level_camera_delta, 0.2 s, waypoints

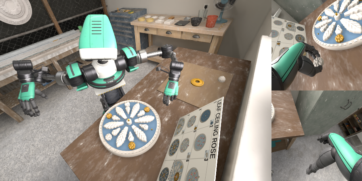R -566 465 437, 1 100 2, 10 2 -99, 96, tips 15 -12 123, 21 106 124, 4 107 126, -12 107 121, -28 104 102. L 140 597 528, 0 100 1, 40 -1 92, 27, tips 15 -25 124, 24 -67 125, 5 -69 125, -10 -42 56, -22 -41 51. Base. Camera 1486, -7 68 73, 99 10 0

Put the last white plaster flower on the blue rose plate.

R500500500500500500500t500500500i500500500m500500500r500500500l500499500 L469499456499500500485t502474492i498513496m500512495r500500500l501501501 B500500500
